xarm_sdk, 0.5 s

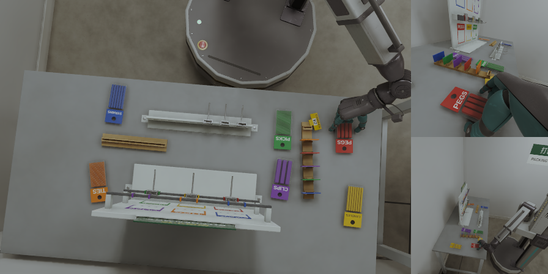R 452 423 756, 47 16 -87, 32 -95 0, 42, tips 15 4 122, 14 89 122, 7 34 84, -8 31 77, -17 31 68. Base. Camera 757 50 2066, -9 -3 -99, -34 94 0
arm.set_servo_cartesian([452.0, 422.5, 755.5, -179.9, -30.1, 18.7])
arm.set_gripper_position(388)
arm.move_thumb(15.1, 4.3, 121.9)
arm.move_index(14.4, 89.2, 122.0)
arm.move_middle(6.8, 34.4, 84.2)
arm.move_ring(-8.2, 30.6, 77.1)
arm.move_little(-17.2, 31.3, 67.9)
base.move(0.0, 0.0, 0.0)

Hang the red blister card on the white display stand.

arm.set_servo_cartesian([452.1, 422.7, 780.5, -179.9, -30.1, 18.7])
arm.set_gripper_position(385)
arm.move_thumb(15.1, 6.0, 122.0)
arm.move_index(15.4, 89.8, 122.3)
arm.move_middle(5.8, 36.2, 86.5)
arm.move_ring(-9.2, 31.6, 78.1)
arm.move_little(-18.3, 32.6, 70.6)
base.move(0.1, 0.0, 0.0)
